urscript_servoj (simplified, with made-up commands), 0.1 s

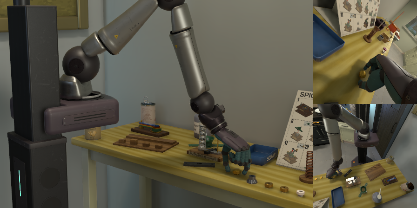R joints 46 53 6 111 45 -25 -26, 411 -343 789, 0 1 -100, 42 -91 0, 23, tips 15 21 125, 15 73 126, 6 43 74, -10 40 66, -21 39 59. Torso joints 702. Base. Camera -663 -1308 1281, 60 77 -19, 79 -62 0
servoj([0.7976, 0.9166, 0.1033, 1.9305, 0.7802, -0.4353, -0.4520])
rq_move(195)
set_thumb([0.015, 0.021, 0.125])
set_index([0.015, 0.073, 0.126])
set_middle([0.006, 0.043, 0.074])
set_ring([-0.010, 0.040, 0.066])
set_little([-0.021, 0.039, 0.059])
set_torso([0.702])
set_base([0.000, 0.000, 0.0000])

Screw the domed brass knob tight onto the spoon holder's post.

servoj([0.7976, 0.9166, 0.1038, 1.9306, 0.7798, -0.4358, -0.4512])
rq_move(207)
set_thumb([0.015, 0.025, 0.124])
set_index([0.015, 0.067, 0.126])
set_middle([0.007, 0.043, 0.074])
set_ring([-0.010, 0.040, 0.065])
set_little([-0.022, 0.040, 0.059])
